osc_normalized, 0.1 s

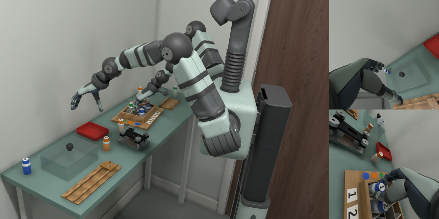R 437 -391 75, 3 -3 -100, 89 45 2, 20, tips 13 23 104, 20 56 105, 6 55 106, -9 36 46. L 561 29 271, 0 0 -100, -100 0 0, 81, tips 13 10 103, 18 -89 104, 3 -89 105, -11 -90 102. Base. Camera 157 1059 825, 10 -89 -45, -99 -15 8

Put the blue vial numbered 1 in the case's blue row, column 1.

[0.000, 0.001, 0.028, 0.000, 0.000, 0.000, 0.31, 0.000, -0.020, 0.000, 0.000, 0.021, 0.000, 0.000, 0.027, 0.000, 0.000, -0.003, 0.010, 0.002, -0.002, -0.001, 0.000, 0.000, 0.000, -1.00, 0.000, 0.000, 0.000, 0.000, 0.000, 0.000, 0.000, 0.000, 0.000, 0.000, 0.000, 0.000, 0.000, 0.000, 0.000]
